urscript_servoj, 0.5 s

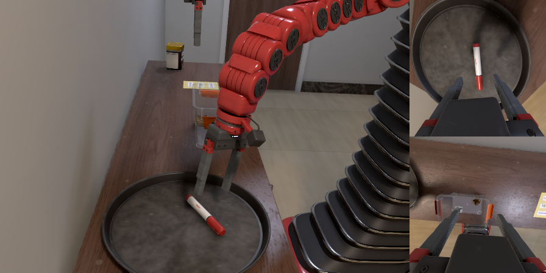R joints 15 34 -23 2 9 -36 34, 658 36 291, 0 0 -100, 0 -100 0, 80. L joints -14 24 30 0 18 -24 -105, 621 486 84, 18 11 -98, -83 -52 -21, 63. Torso joints 762. Camera 688 1102 533, -6 -88 -47, -100 4 6
servoj([0.2572, 0.5972, -0.4071, 0.0352, 0.1652, -0.6204, 0.5928]) # right
rq_move(0) # right
servoj([-0.2486, 0.4237, 0.5233, 0.0065, 0.3227, -0.4125, -1.8383]) # left
rq_move(56) # left
set_torso([0.762])

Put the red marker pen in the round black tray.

servoj([0.2609, 0.5952, -0.4083, 0.0372, 0.1614, -0.6212, 0.5924]) # right
servoj([-0.3747, 0.3013, 0.6444, 0.1323, 0.6897, -0.5148, -1.6602]) # left
rq_move(0) # left
